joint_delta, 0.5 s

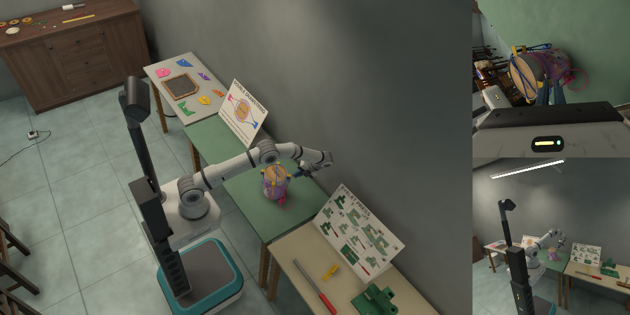R joints 14 65 57 19 91 -64, 654 -78 190, -43 44 -79, 55 -56 -62, 8. Torso joints 611. Base. Camera -224 -936 1718, 33 57 -76, 86 -52 -2

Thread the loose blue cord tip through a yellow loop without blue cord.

R487513472506506514501 B500500500
